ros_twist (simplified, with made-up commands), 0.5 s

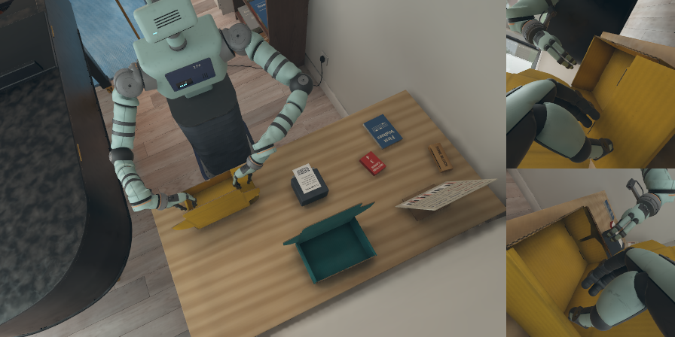R 550 -208 108, 27 15 -95, -7 99 14, 26, tips 12 20 105, 17 58 105, 3 58 105. L 548 31 109, 28 -13 -95, 1 99 -14, 26, tips 13 -20 105, 18 -58 105, 3 -59 105. Base. Camera 1002 30 1250, -40 5 -92, 36 93 -11

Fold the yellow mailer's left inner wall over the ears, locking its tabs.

right_twist: {linear: {x: 0.001, y: -0.006, z: -0.004}, angular: {x: 0.03, y: 0.00, z: 0.02}}
right_gripper: {position: 0.026}
right_thumb: {thumb_x: 0.000, thumb_y: 0.000, thumb_z: 0.000}
right_index: {index_x: 0.000, index_y: 0.000, index_z: 0.000}
right_middle: {middle_x: 0.000, middle_y: 0.000, middle_z: 0.000}
left_twist: {linear: {x: -0.004, y: 0.005, z: -0.001}, angular: {x: -0.01, y: 0.01, z: 0.01}}
left_gripper: {position: 0.028}
left_thumb: {thumb_x: 0.000, thumb_y: 0.005, thumb_z: 0.000}
left_index: {index_x: 0.000, index_y: -0.006, index_z: -0.002}
left_middle: {middle_x: 0.001, middle_y: -0.005, middle_z: 0.000}
cmd_vel: {linear: {x: 0.000, y: 0.000}, angular: {z: 0.000}}
